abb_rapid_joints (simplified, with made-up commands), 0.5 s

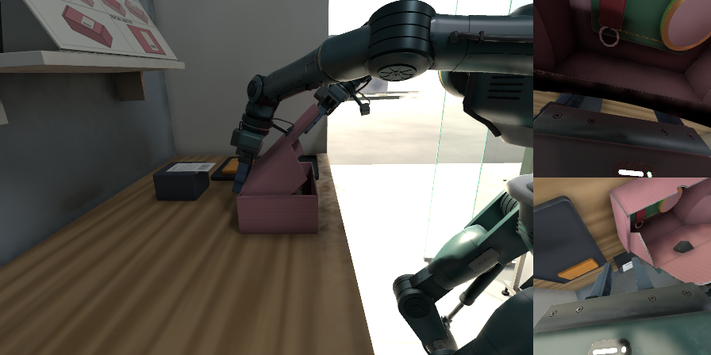R joints 129 48 -135 129 -130 40 102, 485 -145 162, 67 29 -68, -11 95 30, 35. L joints 97 0 -115 51 -84 64 54, 638 15 71, 31 1 -95, -4 100 0, 100. Torso joints 348. Base. Camera 481 685 303, 14 -94 -32, -99 -13 -5
T_ROB_R: MoveAbsJ [129.3,48.5,-134.9,129.4,-130.0,40.1,102.5], v10, fine, tool0;
T_ROB_R: g_MoveTo 34.6;
T_ROB_L: MoveAbsJ [97.2,0.4,-114.5,51.5,-83.8,64.5,54.3], v10, fine, tool0;
T_ROB_L: g_MoveTo 100.1;
Set_torso [348.3];
Set_base [0.0,0.0,0.0];

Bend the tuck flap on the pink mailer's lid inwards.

T_ROB_R: MoveAbsJ [122.5,59.2,-123.9,113.6,-68.1,36.8,46.6], v150, fine, tool0;
T_ROB_R: g_MoveTo 39.1;
T_ROB_L: MoveAbsJ [97.2,0.4,-114.6,51.5,-84.0,64.3,54.5], v10, fine, tool0;
Set_base [-0.2,0.0,0.0];
